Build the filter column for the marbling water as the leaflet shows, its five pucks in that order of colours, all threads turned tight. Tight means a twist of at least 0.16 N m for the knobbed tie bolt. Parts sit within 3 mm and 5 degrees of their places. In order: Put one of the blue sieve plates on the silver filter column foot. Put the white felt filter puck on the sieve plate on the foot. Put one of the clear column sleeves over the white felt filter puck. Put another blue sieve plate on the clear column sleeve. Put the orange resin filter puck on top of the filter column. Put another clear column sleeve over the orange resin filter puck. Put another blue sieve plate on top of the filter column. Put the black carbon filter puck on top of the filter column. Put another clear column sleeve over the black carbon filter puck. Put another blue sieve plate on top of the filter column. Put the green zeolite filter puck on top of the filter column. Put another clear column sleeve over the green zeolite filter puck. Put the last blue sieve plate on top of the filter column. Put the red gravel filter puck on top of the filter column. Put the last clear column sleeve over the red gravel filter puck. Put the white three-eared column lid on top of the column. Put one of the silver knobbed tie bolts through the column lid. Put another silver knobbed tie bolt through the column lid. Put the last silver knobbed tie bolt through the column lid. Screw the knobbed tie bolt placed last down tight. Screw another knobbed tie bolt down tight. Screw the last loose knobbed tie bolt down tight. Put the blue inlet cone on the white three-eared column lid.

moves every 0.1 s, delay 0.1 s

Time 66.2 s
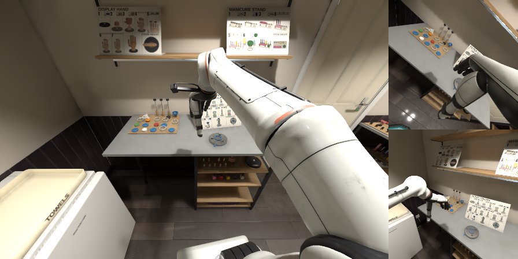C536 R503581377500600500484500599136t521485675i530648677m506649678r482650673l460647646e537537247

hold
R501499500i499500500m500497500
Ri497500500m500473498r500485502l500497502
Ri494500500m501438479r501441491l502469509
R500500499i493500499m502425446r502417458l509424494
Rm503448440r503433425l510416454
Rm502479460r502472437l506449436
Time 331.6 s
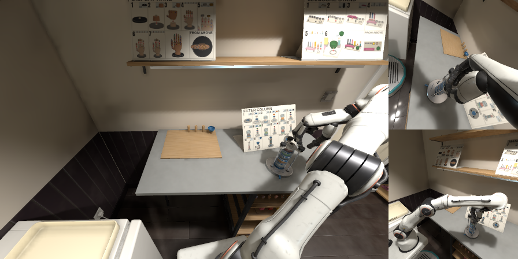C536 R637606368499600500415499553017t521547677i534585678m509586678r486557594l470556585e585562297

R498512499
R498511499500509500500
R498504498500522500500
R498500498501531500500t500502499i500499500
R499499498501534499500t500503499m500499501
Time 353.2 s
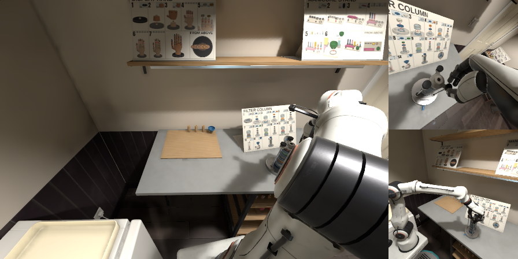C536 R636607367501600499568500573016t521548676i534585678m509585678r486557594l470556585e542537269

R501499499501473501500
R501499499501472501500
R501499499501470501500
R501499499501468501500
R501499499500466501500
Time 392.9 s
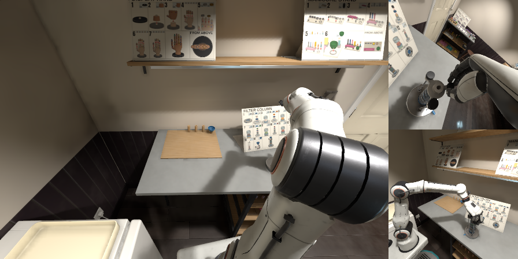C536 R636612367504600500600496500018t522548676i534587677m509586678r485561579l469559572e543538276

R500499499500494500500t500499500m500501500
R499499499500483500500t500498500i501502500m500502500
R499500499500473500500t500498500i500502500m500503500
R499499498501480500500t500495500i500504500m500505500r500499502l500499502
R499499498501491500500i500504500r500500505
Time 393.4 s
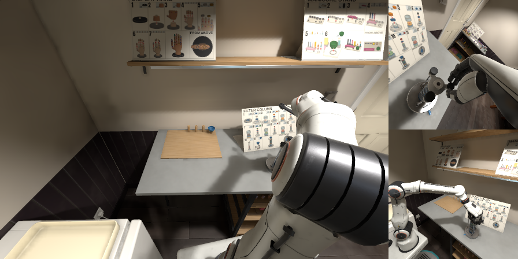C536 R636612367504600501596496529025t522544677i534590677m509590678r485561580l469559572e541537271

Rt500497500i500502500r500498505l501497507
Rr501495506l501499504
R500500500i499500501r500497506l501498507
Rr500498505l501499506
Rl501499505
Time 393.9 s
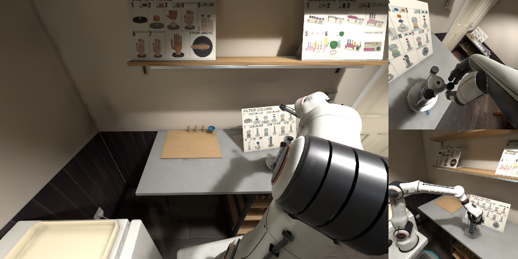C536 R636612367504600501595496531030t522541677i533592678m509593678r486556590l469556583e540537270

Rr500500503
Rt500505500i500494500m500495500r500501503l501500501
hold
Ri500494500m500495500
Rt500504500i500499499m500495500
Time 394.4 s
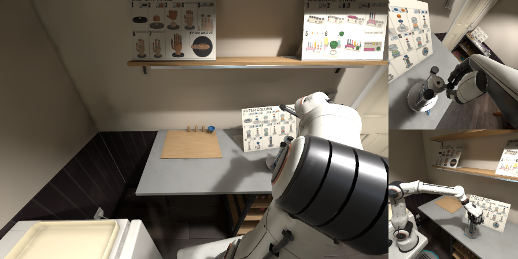C536 R636612367504600501595496531020t522546677i534587679m509587678r486557593l470556584e540537270

Rt500504500m500499500
Rt500504499i500495499m500498499
Rt501511496i499491498m500494497r500501497l500501497
Rt501518494i498488497m499490496r500500496l501500496
Rr500500496l501501496
Ri498489497r500500496l501501496
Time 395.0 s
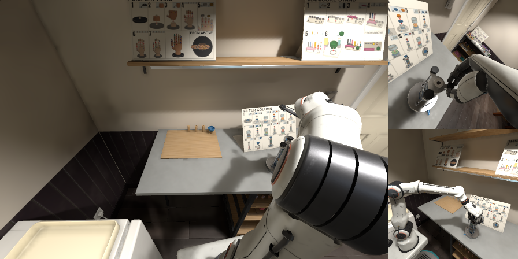C536 R636612367504600501595496531016t521548676i534585678m508585677r486557590l470556581e540537270

R499499499500501500500r500500496
R499499499500503500500r500501496l500501497
R499499500500506500500r500501496l500501497
R499499500500511500500
R499499500500514500500t503518495r499501496l500501497
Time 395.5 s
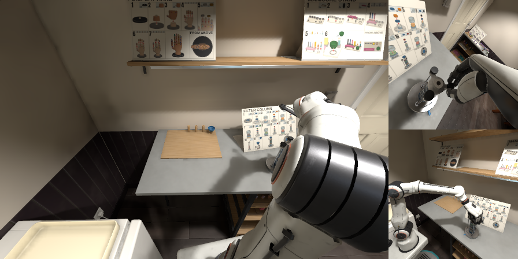C536 R636612367504600501597496522016t520548676i534585678m508585677r486558584l470558576e541537272

R499499500500515500500t504520493i498489496m500491496l500501497
R499499499499515500500t505522493i497488496m500490496r500501497
R499499499499515500500t506522493r500502498
R499499499499512500500t508523492i497488496m500488495
R500499498500507500500t509525491i497487495m500487494r499502499
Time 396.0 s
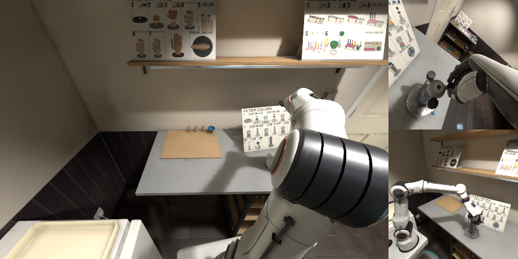C536 R636612368504600500600496498015t518549676i534584678m509586678r486560580l469559573e544538277

R500499498500504500500
hold
hold
R499499498500507500500
R499499499500513500500t510525492
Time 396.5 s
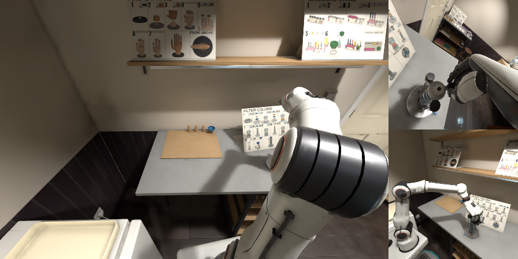C536 R636612368504600500600496491015t518549676i535584678m509586678r485561579l469559572e544538279

R500499499499510501500
R500499498499505501500t511525492m498486494
hold
R499499498t512525491m499486494
R499499498500501500500
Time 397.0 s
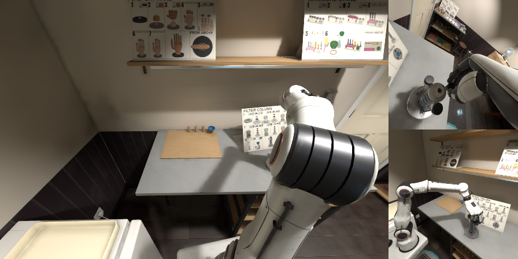C536 R636612368504600499598496480015t518549676i535584678m508586678r485561579l469559572e546539282

hold
R500499499500502500500
R500499499500507500500t513525491i496486495
R500499499500511500500
R500499499500509500500
R500499499500506500500
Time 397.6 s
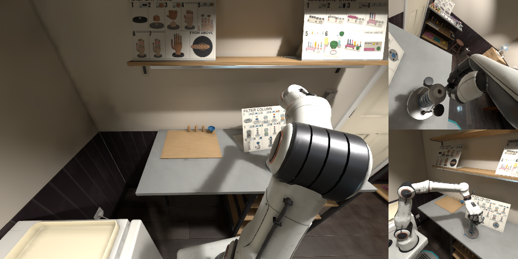C536 R636612368504600499595496470015t518549676i534584678m509586678r485561579l469559572e548540285

hold
Rt515525491
hold
hold
R499498499t507513496i498493498m500493497
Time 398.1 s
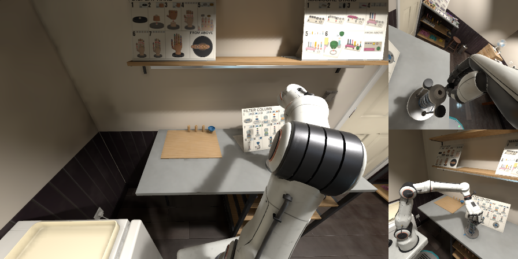C536 R636612368504600499594496467015t519549676i534584678m509586678r485561579l469559572e548540286

Rt499500500i500499500m500500501
R499497499t499499500i500501500m500501500
R499497499t499499500i500501500m500502500
R499497499t500499499i500502499m500502499
R499495499t500498499i500502499m500502499
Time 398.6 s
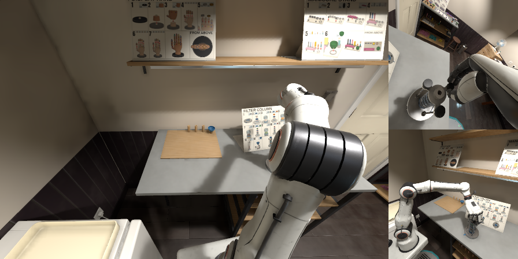C536 R636611368504600499594496466020t518546676i535587678m509588678r485561579l469559572e548541286

R499488499t501495500i499507500m500505500r500500504l501498503
R500482500t502495501i499506500m500504500r500498505l501496505
R500486500r500497510l501498507
Rl500499505
Rr500500505
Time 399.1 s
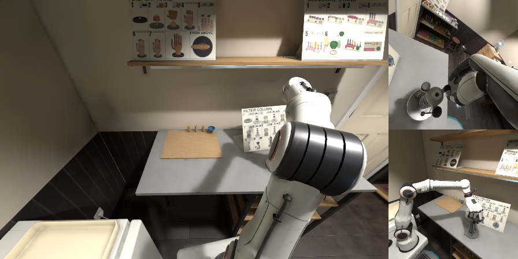C536 R636606368504600499594496466031t520540676i534593677m509593678r486557590l469556580e548540286

R499499499t501500500r500500503l501500502
R499499499500497500500t501503500i500499500m500498500r500499504l501500504
R498498500500484500500t501505500i500494500m500496500
R496498500500471500500i500495500m500496500
R493497500501464500500t500504500m500496500
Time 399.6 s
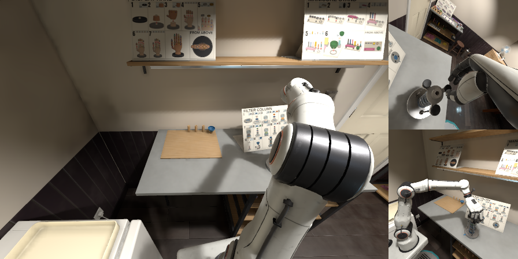C536 R635606368503600499599496489023t521545676i534588678m509589678r486557594l470556584e545539280

R492498501501464501500t500503500i500497500m500496500
R492498502501464500500t500502499i500499500m500499499r500501499
R492498503501465500500t499500500m500499500r500501500
R493498502502468500500t500502499m500499500
R494499502502471500500t501512497i499495499m500494499r500500497l501500498
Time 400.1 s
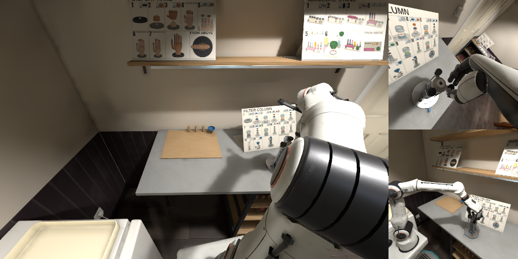C536 R631605370503600500585498552018t521547676i534587677m509586677r486557594l470556584e539536268

R495499502502472501500t502522493i498490497m499490496r500500496l501500496
R495499502501473501500t500495502i500502501m500501501r500499500l501500500
R495499502501473501500t499491503i501504502m500503502r500500502l500500502
R494499502501473501500t499487504i501504502m501506503r500500503
R494500502501472501500l500500501
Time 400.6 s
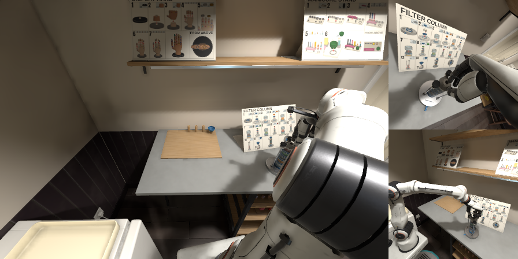C536 R628605372502600501547498588014t521550676i534586678m509584678r486557593l470556584e541536268

R494499503501471501500
R493500503500469501500
R493500504500466502500
R493500504500464502500
R493500504500464502500
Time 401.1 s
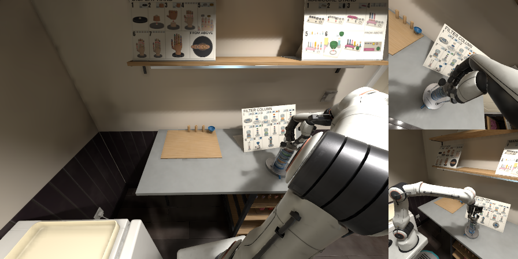C536 R624605374501600502482498598016t521548676i533585678m509585678r486557594l470556584e552539276

R491500504499463502500
R491500504499462502500
R491500504499462501500
R492500504499462501500
R493502504498464502500
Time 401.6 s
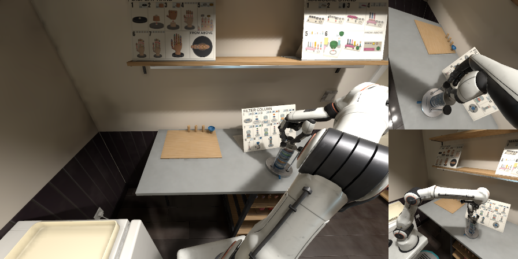C536 R620605376501600502427499568016t521548676i533585678m509585678r486557594l470556584e568548290

R494503503498466502500
R496503502498476502500
R497501500498489501500
R498500499498497501500
hold
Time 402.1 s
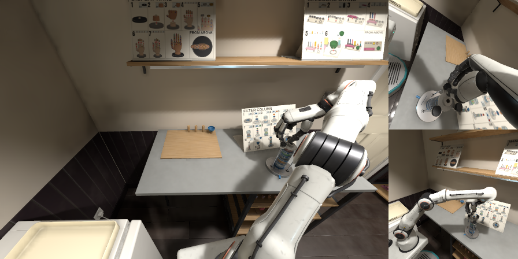C536 R619606377499600501408499538016t521548676i533585678m509585678r486557594l470556584e576557300

hold
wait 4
R498499499
hold
hold
hold
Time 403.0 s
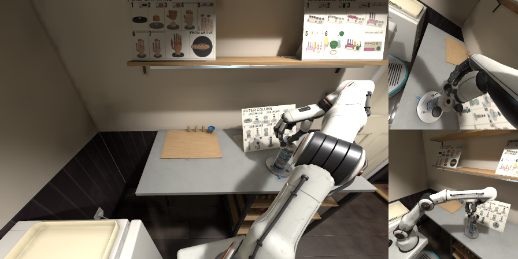C536 R619606377499600500408499538016t521548676i533585678m509585678r486557594l470556584e576557300

R498506498
R498513497500502500500
R498510497500514500500
R499503497501527500500
R499500497501536499500
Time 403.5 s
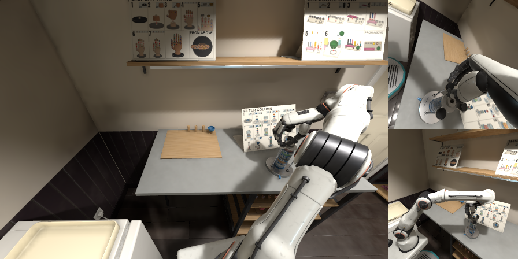C536 R618610376498600500417499556019t521546677i534586678m509587679r486557594l470556584e572552294

R498499497501539499500t501503500m499498499
R498498498502540499500
R499498498502540498500i500498500
R498498498502538498500t501504499m500497499
R498498498502539498500i500498499
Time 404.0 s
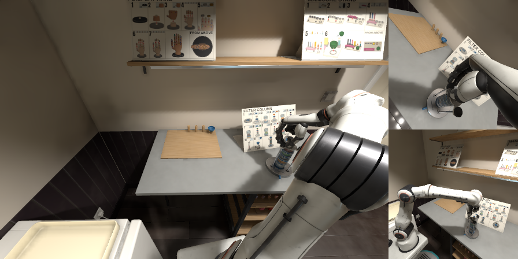C536 R618610376498600500476500597019t521547677i534586679m509587679r486557594l470556584e553540278

R498498499502536498500i499498499m500496499
R498498499501533498500t502504499m500496498
R498498499501531498500i499497499m500495498
R498497499501529498500
R498498499500526498500m500495498
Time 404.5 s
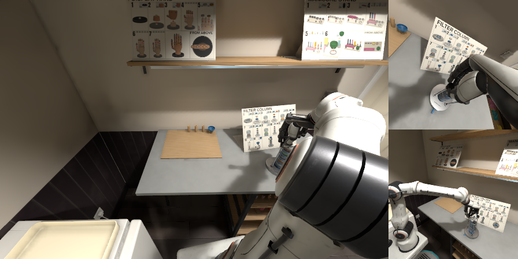C536 R618610376499600501541500591018t521547677i534586678m509587679r486557594l470556584e540536268

R498498499500525498500m500494498
R498498500500525499500t501504499
R498498500500525499500i499496499m500494497
R498498500500525499500t501504498m500493497
R498498500500527499500i499495499
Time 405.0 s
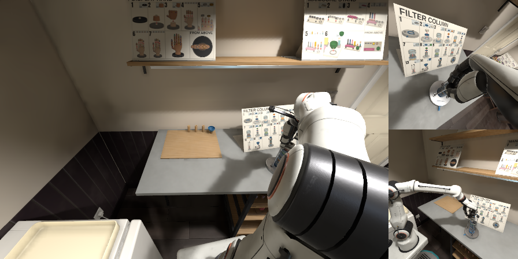C536 R617610376500600501576499566018t522547677i534586678m509587678r486557594l470556584e536536265

R498497500499529499500m500493497
R498497500499531499500t500502499
R498498501499534499500t500503499i499496498m499495498r500500499
R498497501499538499500t500507498i499495498r500500496l500500497
R499497501499539499500t501512497i499493498m499493497l501500496
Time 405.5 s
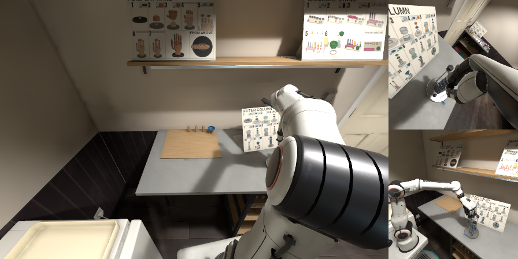C536 R617610376501600501600499502017t522548676i534586678m509587678r486557591l470556582e539537274

R499498501499540500500t501515496i499491497m500491496r500500496l501501496
R499499501499540500500m500491496r500500496l501501496
R500501501498540501500t501510498i499494498m500494498r500500496
R500503501498539501500t501502500i499499500m500495498r500501496l500501497
R500503501499538501500r500501496l500501497
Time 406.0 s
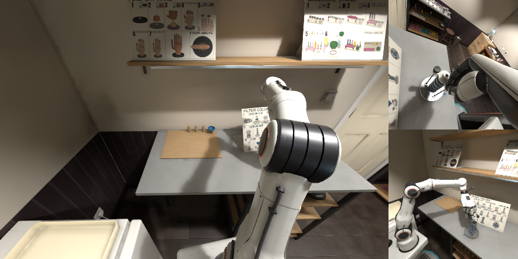C536 R618609376502600500575499434003t522557674i533579676m509584677r486557585l470557577e548544296

R500504501499536501500t501498501i500501501m500497499r500501496l500501497
R500503501499532501500t500495501i501502501m500498499r500501496l500501497
R500500501499523501500t500494501i501503501m500499499r499502498
R500494501t500493502i501504501r499502501l501500501
R499491499499495501500t500494502m500499500r500501503l501499503
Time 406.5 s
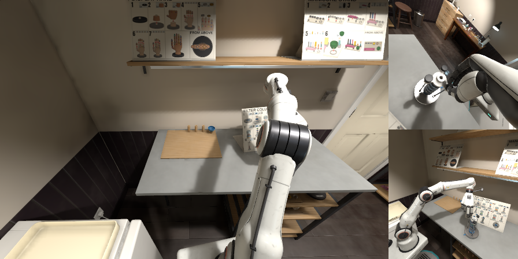C536 R618608377501600499543499410011t521552675i533582677m509586678r486559582l469559574e556554311

R499493498500482501500t500496502i500503501m500499501r500498508l501498507
R498497498500475501500t500498501m500501501r500499506
R498498499500470500500l500499503
R498498499501465499500r500500503l500500502
R498498498501462499500r500500503l500500502
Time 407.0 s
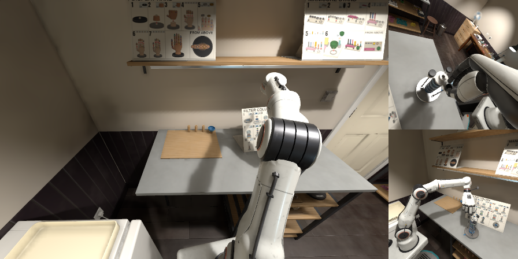C536 R618607376500600498581499441016t521548677i533585678m509585678r486558590l469556581e548545297

R498497498501462500500r500500503l500500502
R498498498502461500500r500500503l500500502
R498498498502461500500r500499502
R499498497502461499500l501499501
R500498498502461499500l501499501
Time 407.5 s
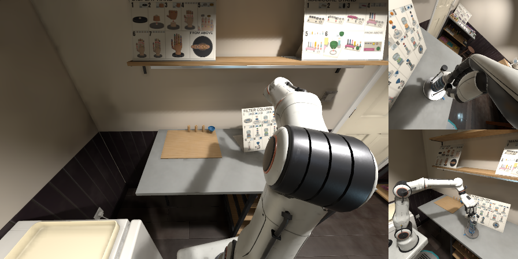C536 R617607376500600499598500517016t521548677i533585678m509585678r486557594l470556584e540537275

R500498498502463500500
R500497498502466500500
R500498498502468500500
R500498498502471500500
R501499498502474500500
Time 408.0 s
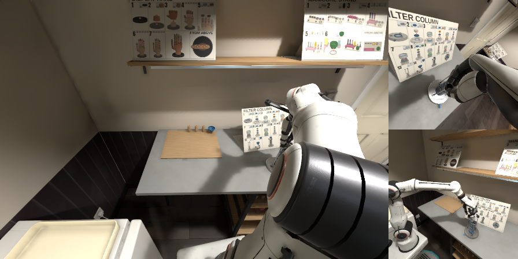C536 R617607376500600499574500568016t521548677i533585678m509585678r486557594l470555584e536536266

R501499498501475500500
R501499499501474500500
R501498500501474500500
R501499499501474501500
R501499499501472501500
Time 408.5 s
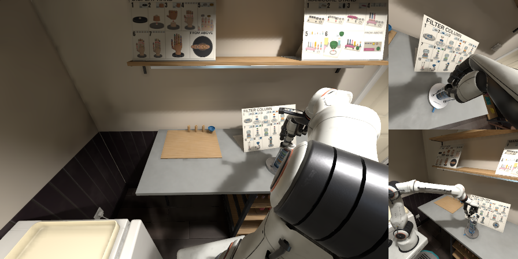C536 R617606375501600500528499596016t521548677i533585678m509585678r486557594l470555584e539536268

R501499499501470501500
R501499500500468501500
R501500500500465501500
R501500500500463502500
R501500500500461502500
